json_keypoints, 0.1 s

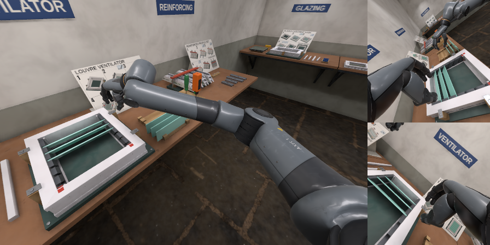R 656 154 206, 26 27 -93, 62 69 38, 35, tips 17 21 123, 26 72 124, 6 72 124, -13 40 66. L 526 454 296, 12 -10 -99, -71 69 -16, 42, tips 17 -17 123, 26 -76 124, 6 -76 125, -13 -40 67. Base. Camera 134 -17 499, 76 -16 -63, -21 -98 0
{"right": {"points": [624.9, 121.2, 317.5, 639.2, 135.3, 196.1, 673.0, 173.0, 216.7], "thumb": [17.3, 21.2, 123.2], "index": [25.9, 72.4, 124.4], "middle": [5.6, 72.4, 124.1], "ring": [-13.1, 40.4, 66.4]}, "left": {"points": [511.7, 467.0, 414.6, 504.3, 475.7, 291.2, 548.4, 433.0, 301.2], "thumb": [17.1, -17.2, 123.2], "index": [26.2, -76.1, 124.2], "middle": [5.6, -75.8, 124.7], "ring": [-13.1, -40.2, 66.5]}, "base": [0.0, 0.0, 0.000]}

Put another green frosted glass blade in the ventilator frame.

{"right": {"points": [648.9, 88.1, 298.7, 656.9, 95.9, 176.1, 693.0, 133.3, 193.1], "thumb": [17.1, 21.4, 123.2], "index": [25.4, 72.4, 124.3], "middle": [5.6, 72.4, 124.0], "ring": [-13.3, 40.4, 66.5]}, "left": {"points": [511.0, 466.2, 415.3, 503.6, 475.1, 291.9, 547.9, 432.2, 301.9], "thumb": [17.2, -17.0, 123.2], "index": [25.9, -76.2, 124.2], "middle": [5.6, -76.3, 124.0], "ring": [-13.1, -40.2, 67.2]}}
